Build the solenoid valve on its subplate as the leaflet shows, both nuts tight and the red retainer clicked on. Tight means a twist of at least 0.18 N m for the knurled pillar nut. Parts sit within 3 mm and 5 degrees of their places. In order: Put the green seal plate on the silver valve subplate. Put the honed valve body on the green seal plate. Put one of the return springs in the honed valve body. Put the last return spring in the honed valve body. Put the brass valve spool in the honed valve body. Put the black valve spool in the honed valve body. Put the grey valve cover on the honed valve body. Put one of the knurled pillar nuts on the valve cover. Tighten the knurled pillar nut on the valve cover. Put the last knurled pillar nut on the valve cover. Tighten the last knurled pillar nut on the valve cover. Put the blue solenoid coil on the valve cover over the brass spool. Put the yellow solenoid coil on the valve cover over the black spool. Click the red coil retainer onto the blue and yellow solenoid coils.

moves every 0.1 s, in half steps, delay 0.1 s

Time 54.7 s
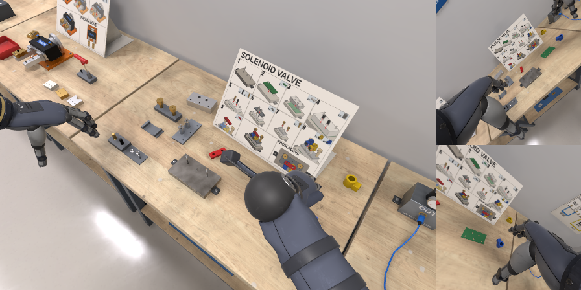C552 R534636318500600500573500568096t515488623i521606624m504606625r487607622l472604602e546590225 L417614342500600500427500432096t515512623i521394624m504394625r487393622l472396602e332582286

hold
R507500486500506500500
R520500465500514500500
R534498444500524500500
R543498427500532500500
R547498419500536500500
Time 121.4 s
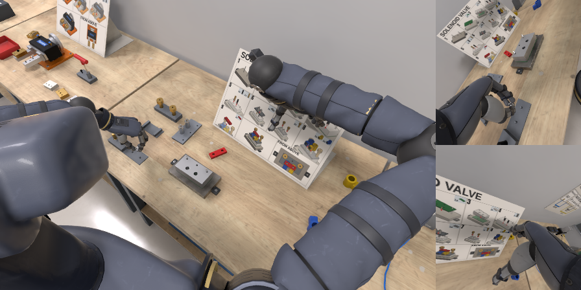C552 R547635375500600500596500528096t515488623i521606624m504606625r487607622l472604602e576580308 L429683392500600500403500476005t515465624i524446625m507445625r490460563l479461557e343608346

L593468452498492500500e542476537
L594466450498492498500e546480537
L592468450500492498500e555480540
L592472450500492500500m500501500e561490540
L594484450500492500500e573500543
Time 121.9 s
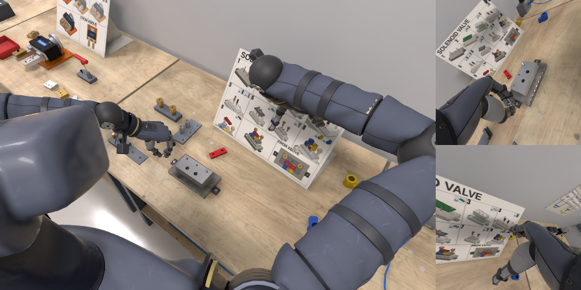C552 R547635375500600500596500528096t515488623i521606624m504606625r487607622l472604602e576580308 L455674379500600500405500469005t515465624i524446625m507445625r490460563l479461557e356601356

L591498452498492500500
L583508459498492498500i500501500
L565520464500494498500
L540522479500496498500
L519524489
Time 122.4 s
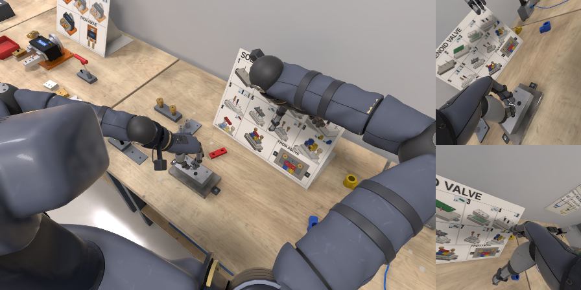C552 R547635375500600500596500528096t515488623i521606624m504606625r487607622l472604602e576580308 L477675368500600500407500464005t515465624i524446625m507445625r490460563l479461557e375605366

hold
L500504498
hold
hold
hold
L500506498514498507500
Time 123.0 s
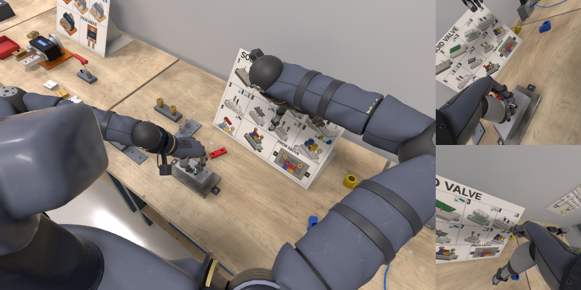C552 R547635375500600500596500528096t515488623i521606624m504606625r487607622l472604602e576580308 L478678367501600500407501463005t515465624i524446625m507445625r490460563l479461557e378608367

L500510494527498512500
L503508492531500514500
L505506492529500512500
L504506494527500512500
L502506494525500510500
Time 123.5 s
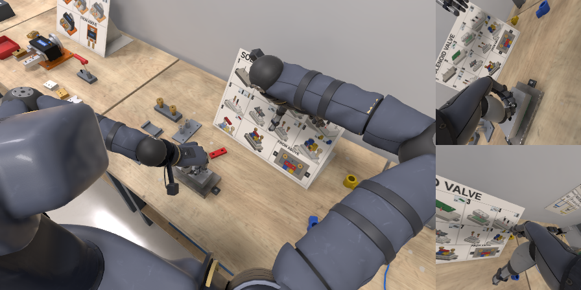C552 R547635375500600500596500528096t515488623i521606624m504606625r487607622l472604602e576579308 L479680367490597523407500462005t515465624i524446625m507445625r490460563l479461557e385610369

L500506496516500505500t500498499
L500506498
L500506498
L500504496
L500504494500500502500
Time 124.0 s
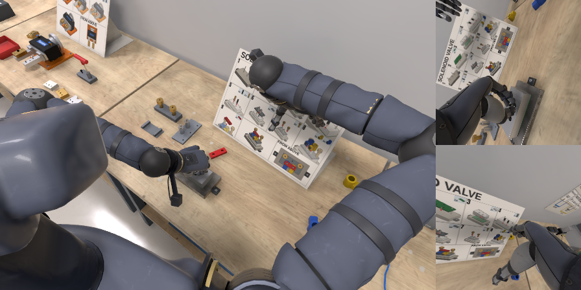C552 R547635375500600500596500528096t515488623i521606624m504606625r487607622l472604602e576579308 L479681366487594532407500462005t514465624i524446625m507446625r490460563l479461557e390612370

L500506496498500500500
L498504500486500495500
L496504504474500492500e468490496
L493504508471500490500
L493504510469500488500
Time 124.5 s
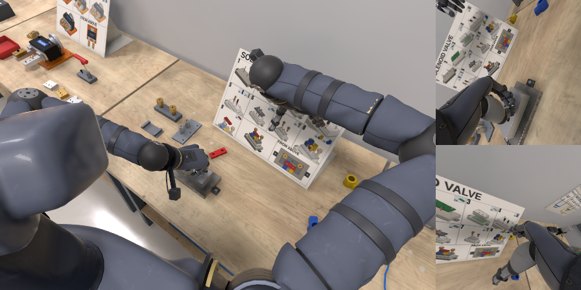C552 R547635375500600500596500528096t515488623i521606624m504606625r487607622l472604602e576579308 L479681366491597521408500462005t514466624i524447625m507446625r490460563l479461557e387611369

L495504510471500488500
L495504510475500490500
L497502508484500493500
hold
hold
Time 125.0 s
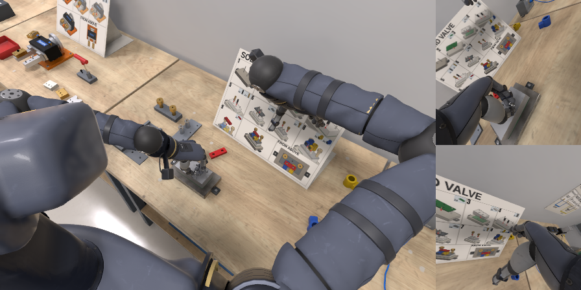C552 R547635375500600500596500528096t515488623i521606624m504606625r487607622l472604602e576579308 L478682367500600501407500462005t515465624i524446625m507446625r490460563l479461557e379610367

hold
Lt500499500
Lt500499500
Lt500502500i500498500m500498500
Lt500503500i500497500m500497500
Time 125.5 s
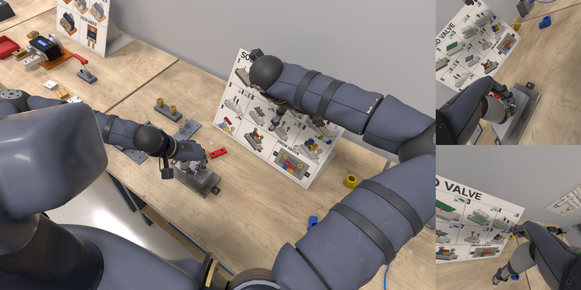C552 R547635375500600500596500528096t515488623i521606624m504606625r487607622l472604602e576579308 L478682367500600500407500462005t515465624i524446625m507445625r490460563l479461557e379610367

Lt500505500i500496500m500496500
Lt500507500i500491500m500492500r500500501l500500501
Lt500507500i500490500r500500502
Lt500506500i500492500l500500502
Lt500502501i500497501
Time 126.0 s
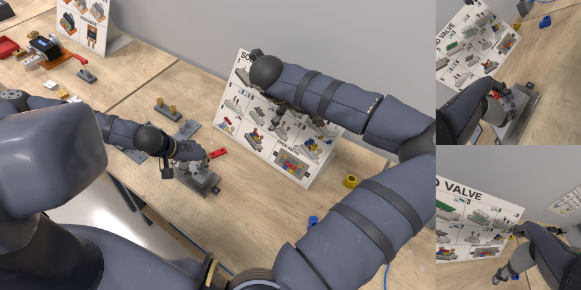C552 R547635375500600500596500528096t515488623i521606624m504606625r487607622l472604602e576579308 L478682367500600501407500462022t515473624i524436625m507437625r490460565l478461558e379611367

Lt500497501i500499501r500500501
hold
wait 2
L500502500t501497499
Li499500500
L498492500t501503499i500495500m500495500
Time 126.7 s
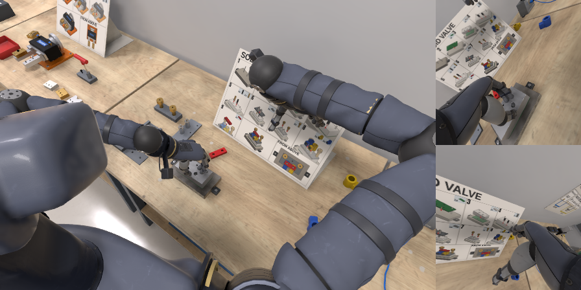C552 R547635375500600500596500528096t515488623i521606624m504606625r487607622l472604602e576579308 L478682367500600501407500462022t515472625i524434625m507436625r490460566l478461559e379610367

L494470504500498500500t500505500i500494500
L479454513500492500500i500497500
Re500502500 L446462530500482500500e449470483
L419476547500474500500t500501500i500501500e424478471
L408482552500472500500e420486465
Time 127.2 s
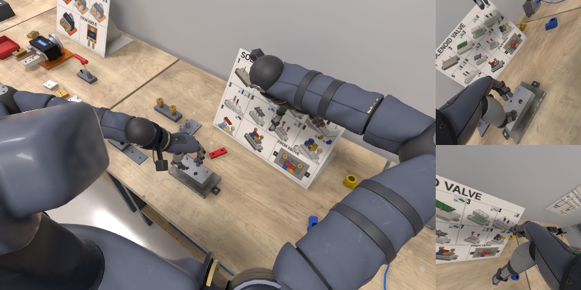C552 R547635375500600500596500528096t515488623i521606624m504606625r487607622l472604602e576580308 L470674372500600501412500453030t515475624i523430625m507431625r490460566l478461559e368605363

L408482554500472500500e427486459
L410484552498472500500
L412488552500470500500
L410494552500470502500
L408498554500470502500
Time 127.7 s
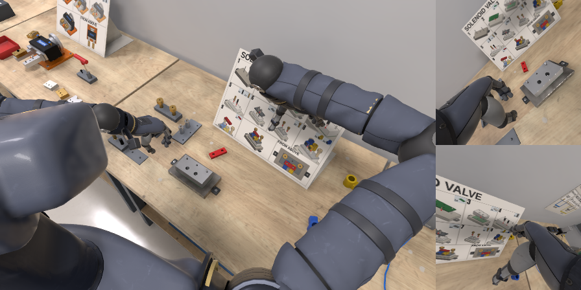C552 R547635375500600500596500528096t515488623i521606624m504606625r487607622l472604602e576580308 L447670385500600500426500433030t515475624i524430625m507431625r490460566l478461559e352603353

L408502554500470500500e455498457
L408508552500470500500e462500461
L410512552500470500500e468502464
L410516552500472500500e472504468
L412516552500472500500e478504472
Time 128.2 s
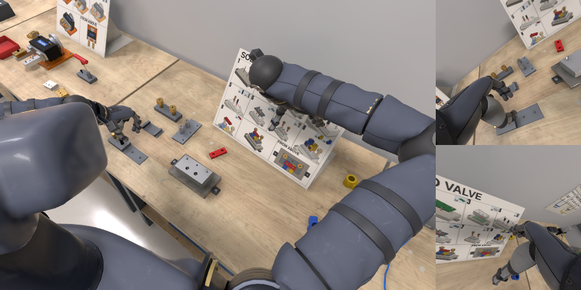C552 R547635375500600500596500528096t515488623i521606624m504606625r487607622l472604602e576580308 L422671399500600500448500415030t515475624i524430625m507431625r490460566l478461559e340603342

L419518549500472502500
L431522540502478502500
L452524529502484500500
L477528515
L494524504
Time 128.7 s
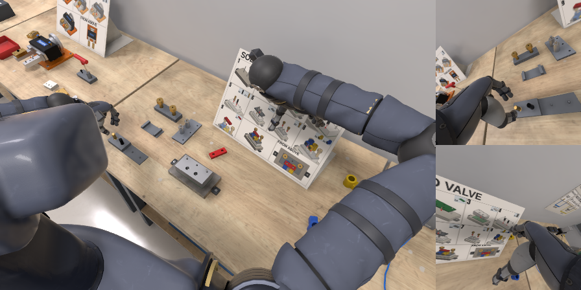C552 R547635375500600500596500528096t515488623i521606624m504606625r487607622l472604602e576580308 L402677411500600500468500405030t515475624i524430625m507431625r490460566l478461559e336605337

hold
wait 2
L500500500
hold
hold
L502524500
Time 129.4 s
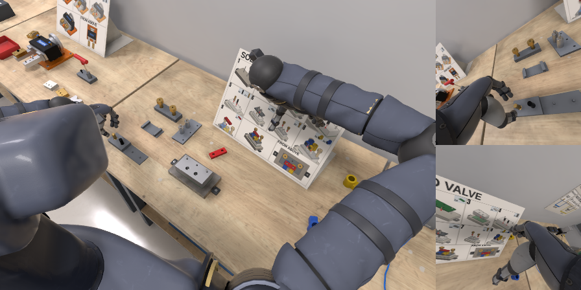C552 R547635375500600500596500528096t515488623i521606624m504606625r487607622l472604602e576580308 L401680411500600500469500405030t515475624i524430625m507431625r490460566l478461559e336606337

L502544498
L500546498
L500534500500498500500
L500518500
hold
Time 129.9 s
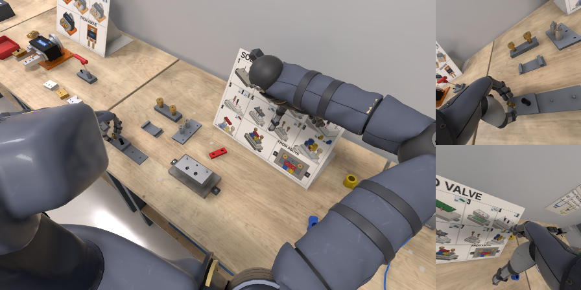C552 R547635375500600500596500528096t515488623i521606624m504606625r487607622l472604602e576580308 L401689411500600500469500405030t515475624i524431625m507431625r490460566l478461559e338609339

hold
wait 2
Lt500496500i500505500m500504500
hold
Lt500496500i500505500m500504500
Lt500497500i500505500m500504500
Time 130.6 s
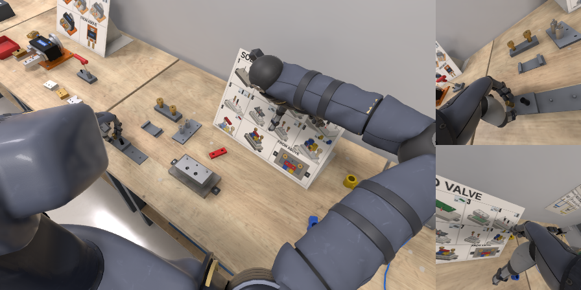C552 R547635375500600500596500528096t515488623i521606624m504606625r487607622l472604602e576580308 L401690411500600500470500405023t515472624i524434626m507434625r490460566l478461559e338609339

Lt500497500i500505500m500504500
Lt500497500i500506499m500504500
Lt500497500i500506500m500504500
Lt500497500i500505500m500504500
Lt500496500i500505500m500505500
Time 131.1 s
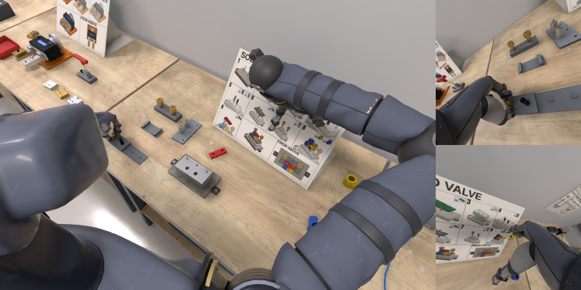C552 R547635375500600500596500528096t515488623i521606624m504606625r487607622l472604602e576580308 L401690411500600500470500405012t515468624i524442625m507440625r490460566l478461559e338609339

Lt500496500i500506500m500505500
Lt500501500m500502500
Lt500496499i499502499m499501499
Lt500491497i499502498m499503498r500500497l501500498
Lt501492497i499501498
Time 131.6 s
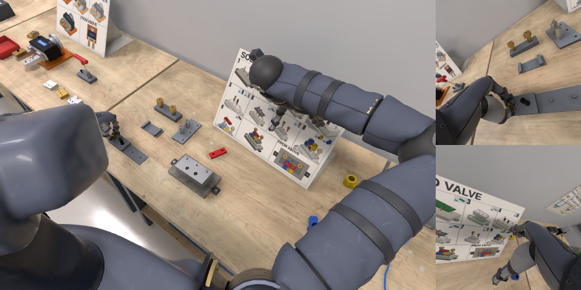C552 R547635375500600500596500528096t515488623i521606624m504606625r487607622l472604602e576580308 L401690411500600500470500405006t515466624i524448626m507444625r490460566l478461559e338609339

Lt501494499i499502499r500500497l501500497
Li499503499m500504498r500500497
Lr500500497l500500498
Lm500504499l500499498
hold
